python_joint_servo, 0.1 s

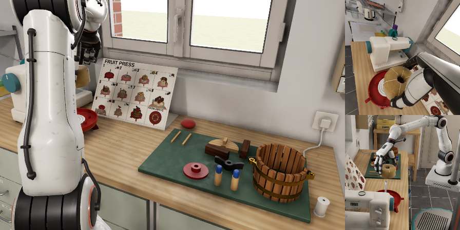R joints -52 16 84 10 55 -30, 387 589 291, -23 13 -97, 49 87 0, 112, tips 21 0 177, 34 135 180, 8 132 178, -14 61 79, -31 59 72. Torso joints 529. Base. Camera -46 -375 582, 65 63 -42, 71 -71 3
arm.servo_j([-0.903, 0.276, 1.462, 0.170, 0.956, -0.522])
arm.gripper.move(0.112)
arm.move_thumb(0.021, 0.000, 0.177)
arm.move_index(0.034, 0.135, 0.180)
arm.move_middle(0.008, 0.132, 0.178)
arm.move_ring(-0.014, 0.061, 0.079)
arm.move_little(-0.031, 0.059, 0.072)
torso.move(0.529)
base.move(0.000, 0.000, 0.000)

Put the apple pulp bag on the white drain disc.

arm.servo_j([-0.973, 0.344, 1.331, 0.098, 0.973, -0.418])
arm.gripper.move(0.098)
arm.move_thumb(0.023, 0.034, 0.177)
arm.move_index(0.033, 0.129, 0.182)
arm.move_middle(0.009, 0.111, 0.176)
arm.move_ring(-0.014, 0.062, 0.079)
arm.move_little(-0.030, 0.059, 0.073)
